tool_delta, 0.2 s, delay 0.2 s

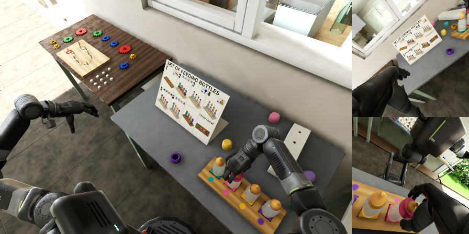R 167 828 293, -1 100 0, -87 -1 -49, 60, tips 16 9 124, 24 84 125, 6 84 125, -10 40 66, -21 39 59. L -462 681 492, 1 100 0, -72 0 -69, 96, tips 15 12 123, 21 -106 124, 4 -106 125, -13 -107 122, -28 -104 102. Base. Camera 974, -8 81 58, 100 10 0

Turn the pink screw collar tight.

R500499501501500479500t500500500i500500500m500500500r500500500l500500500 L500500501 B500500500
